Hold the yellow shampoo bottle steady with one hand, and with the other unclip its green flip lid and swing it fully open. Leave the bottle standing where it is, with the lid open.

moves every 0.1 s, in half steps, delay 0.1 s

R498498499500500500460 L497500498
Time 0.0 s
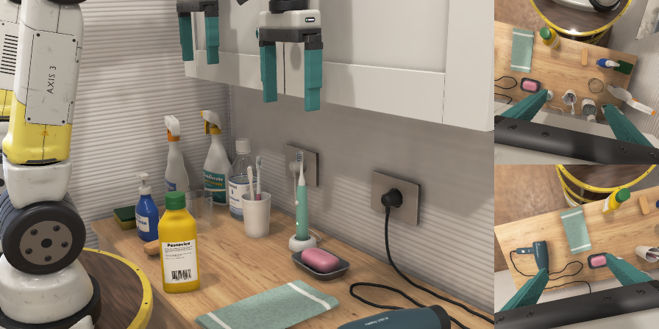C515 R516538484500600500447500585110e437480446 L472525561500600500447500585110e391480537

R485506505500496500460 L482504487496496500500
R467516512500488500460 L458510469491490499500
R449522518500480500500 L434520455485482498500
R439528523500476500500 L425530442480478497500
R435532526500474500464 L427540439477474500500
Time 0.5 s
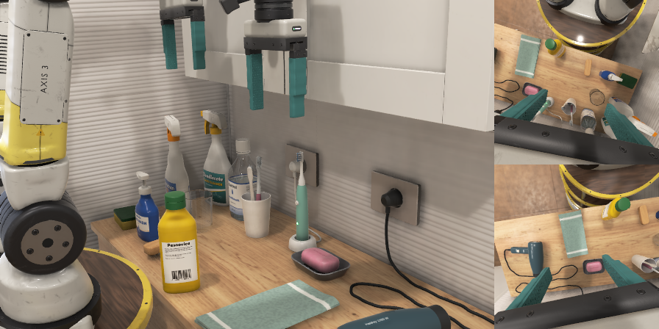C515 R509542487500600500438500579087e433479444 L462529553501600492439507579110e381479535

R435534526501474498500 L436548440473472502500
R437534527500474500500 L446554446473472502500
R435532526502474501500 L457558452473474502500
R436532524502472501500 L468562457472474504500
R439532523500472500500 L477564460472474507500
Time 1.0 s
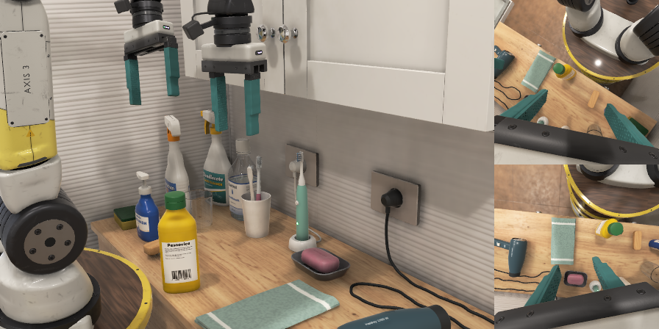C515 R491552494500600500421500561062e423478439 L448544538505595468421523557110e362479530

R441532523500474500500 L488568467474474508500
R442532521500474500500 L497568470474474508500
R445530520502472501500 L502568473471476508500
R450528521502472501500 L507570476473476509500
R453528518500472500500 L514568478472476511500
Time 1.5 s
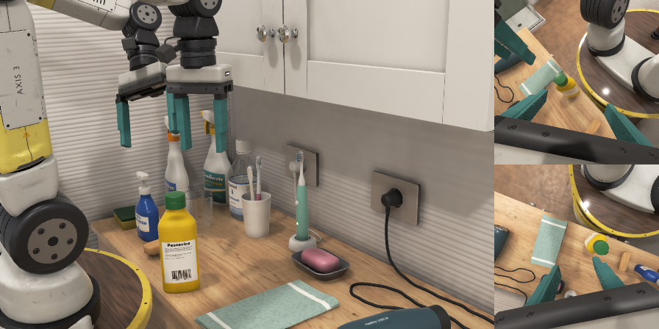C515 R476561500500600500407500538062e418478436 L447563530509584446409528529110e364479531

R456528515500472500500 L516566482472478511500
R458526514500472500500 L519564484473478514500
R464524513500474500500 L521562485472480515500
R469522512502474501500 L523558486472482515500
R473522509502472501500 L522552488472482515500
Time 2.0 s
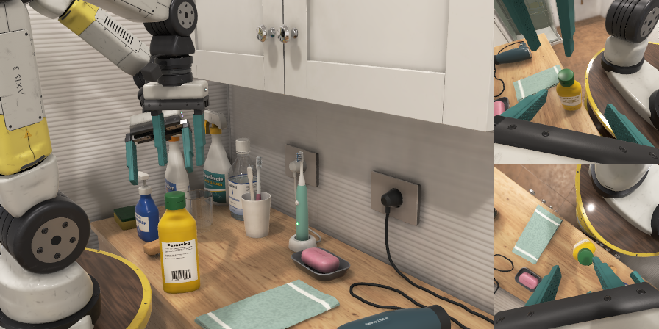C515 R465568504501600500401501512062e416479434 L453581525512568427402520503110e382480540

R477520507500472500500 L518546485472482515500
R481518505500472500500 L517540484472484518500
R487516502500476500500 L512530488476488516500
R494510501500482500500 L508520491481492512500
R497506498500490500500 L502510492489496507500
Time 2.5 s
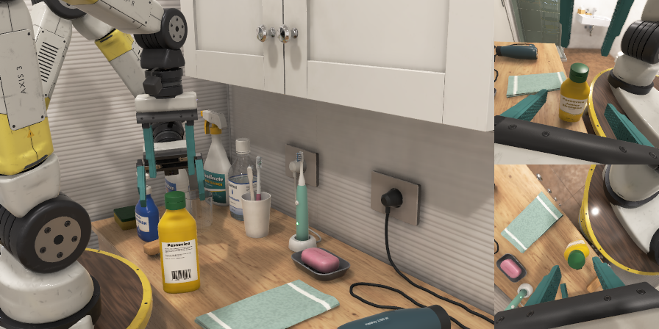C515 R461573506501600500401501487062e416479434 L458592522514550414401503486110e403487551

R498502499
hold
L498500499
hold
hold
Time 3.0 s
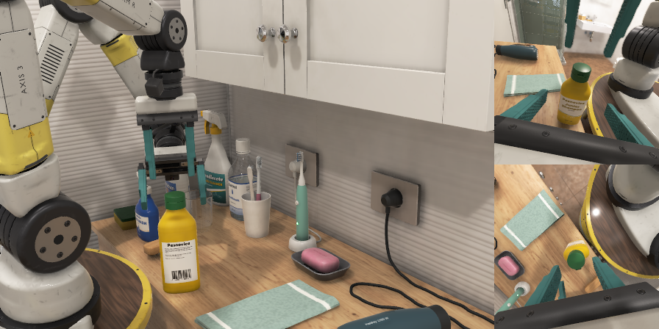C515 R461574506500600500401500485062e417479434 L458593521513547413401500485110e406489553

hold
R498498496 L497498498
hold
L498498496
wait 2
R497508501 L501514475
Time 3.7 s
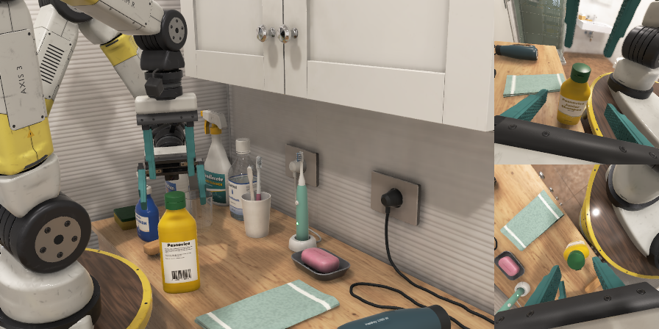C515 R461574506500600500401500485062e417479434 L458593521513547413401500485110e406489553

R499518502 L506530448
R500524500500498500500 L514542428500498500500
R500524500 L514546424
R500520500 L508538434
R498516499 L506526452
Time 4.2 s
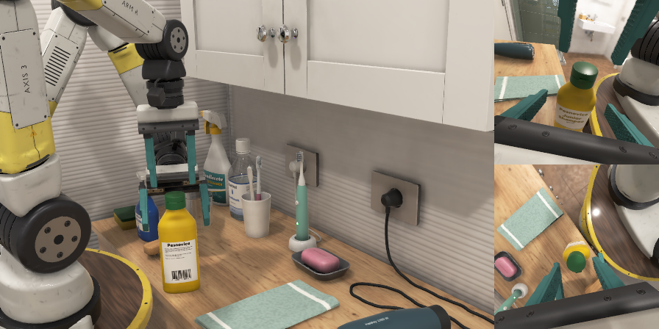C515 R461579506500600500401500484062e418478436 L461602507514547413401500485110e413492552

L503514476
L498504492
hold
L498498499500500500460
L500498500500500500460
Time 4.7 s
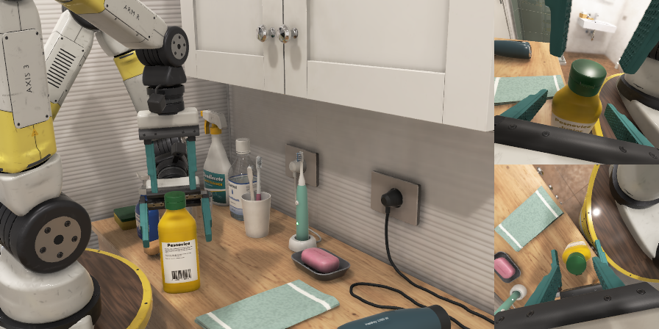C515 R461581506500600500401500484062e419478437 L462605501514547413401500484110e417493551

L498500499500500500460
R498500499 L498500499
hold
L498498499500500500479
hold
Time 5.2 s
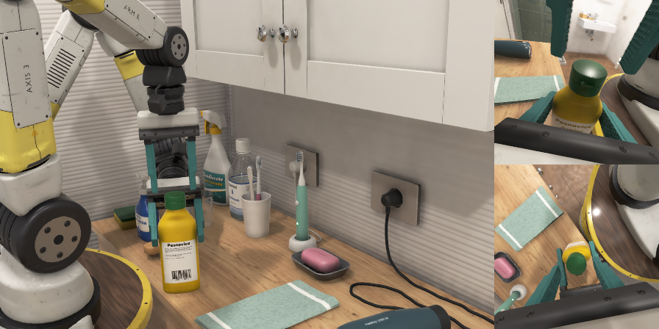C515 R461581506500600500401500484062e419478437 L462605501514547413401500484075e417493551

hold
L498498499500500500492
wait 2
R498508499 L498500499
R498518499 L498504499
R500520500 L498506499
R500516500
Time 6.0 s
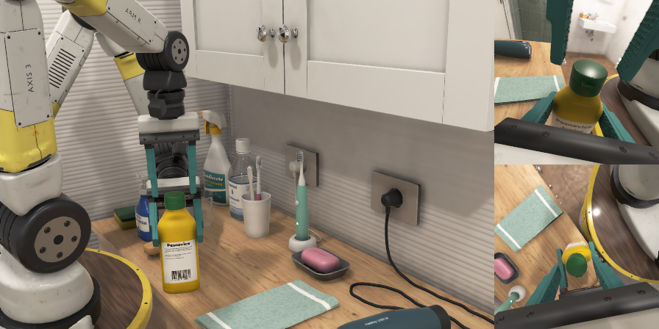C515 R461584506500600500401500484062e420478438 L462605501514547413401500484075e417493551

R498508499 L498508499
hold
hold
R498500499500500500473
hold
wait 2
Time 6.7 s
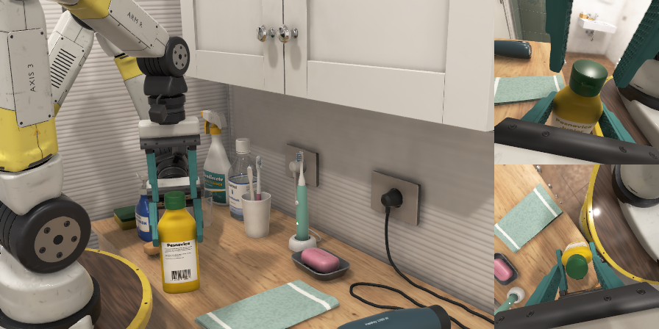C515 R461585507500600500401500484062e421478438 L462605501514547413401500484075e417494552

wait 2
R498498499
R498494499
R499488497
R499484494
R501480491500500500508
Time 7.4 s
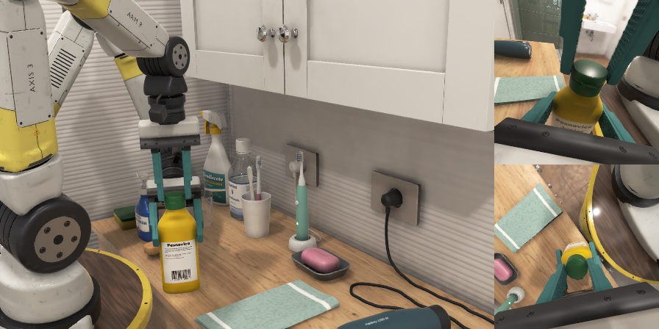C515 R461585507500600500401500484040e421478438 L462605501514547413401500484075e417494552

R501476487
R501480479
R501488475
R502494471
R504502470
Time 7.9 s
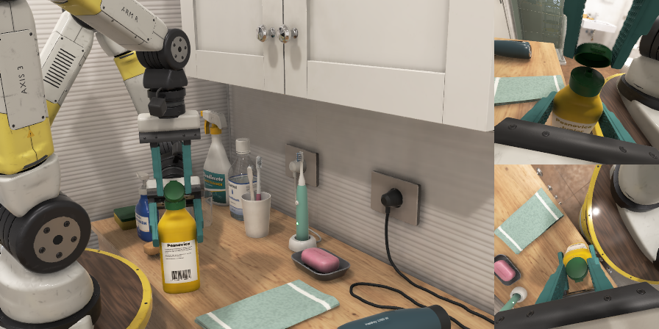C515 R461581503500600501401500484041e417479435 L462605501514547413401500484075e417493551

R503510472
R501520475
R500526481
R500526488
R499524494
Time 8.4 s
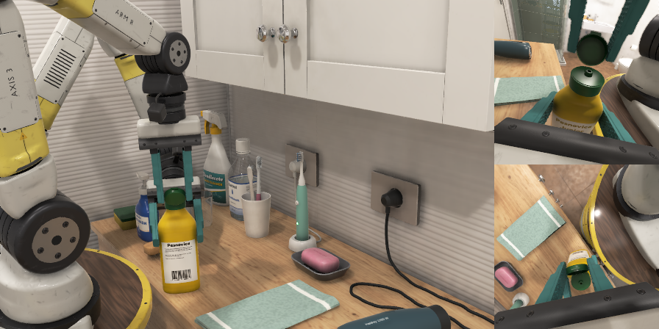C515 R463584497500600501401501484041e415479432 L462605501514546412401500484075e418494552

R498516499
hold
hold
hold
R498498499 L498500499500500500500
hold
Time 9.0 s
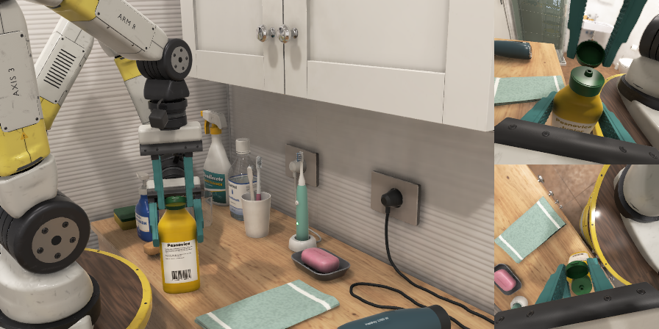C515 R463586496500600500401500484041e415479433 L462605501514546412401500484075e418494552

hold
hold
hold
L498498499
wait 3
R498498499500500500521 L498498499500500500527
hold
hold
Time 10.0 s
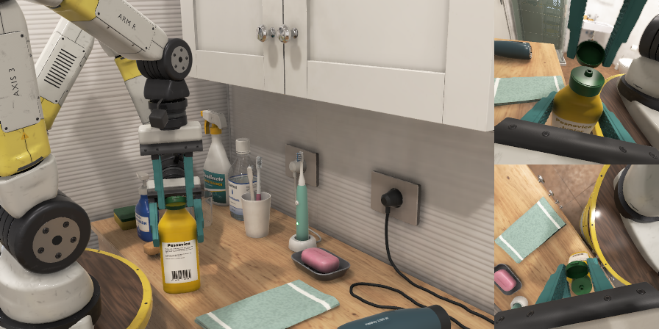C515 R463586496500600500401500484041e415479432 L462605501514546412401500484075e417494552

hold
hold
hold
R497492501 L495496511
R497478501 L492488532503500499500
R497460501 L490474550
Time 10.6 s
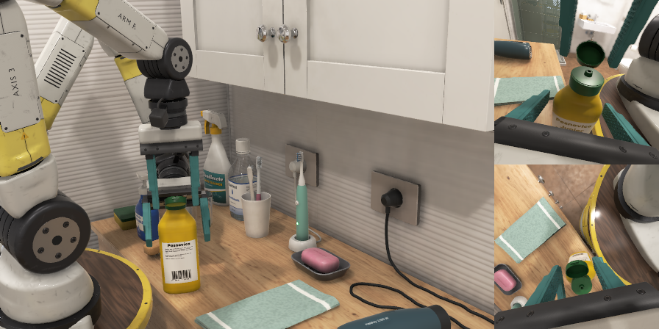C515 R463585496500600500401500484062e415479432 L462605502514546412401500484102e417494552

R497442501 L488462561500500500500
R498434499 L487458567
R498434499 L487456567
R498440499 L489460559
R498454499 L492468544
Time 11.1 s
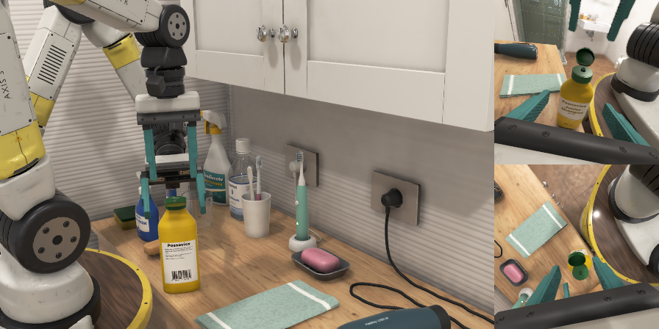C515 R463570496500600500401500484062e410480428 L459595518514547413401500484102e407490553

R498472499 L495480527
hold
L497498501
hold
hold
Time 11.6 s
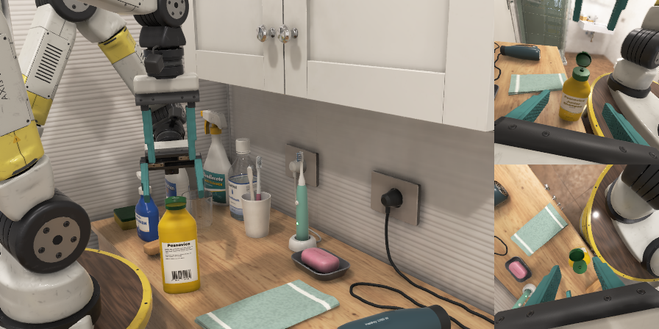C515 R463563496500600500401500484062e410480427 L458591525514547413401500484102e404489554

R498498499
hold
hold
hold
hold
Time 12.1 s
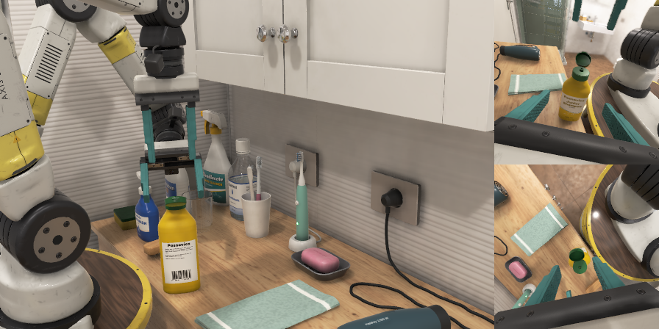C515 R463563496500600500401500484062e410480427 L458591525514547413401500484102e404489554

hold
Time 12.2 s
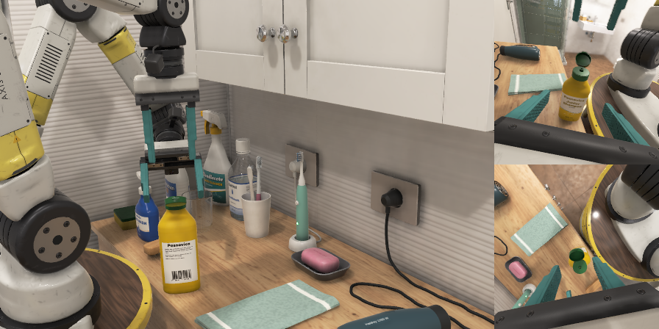C515 R463563496500600500401500484062e410480427 L458591525514547413401500484102e404489554

hold
hold
hold
hold
hold
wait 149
done
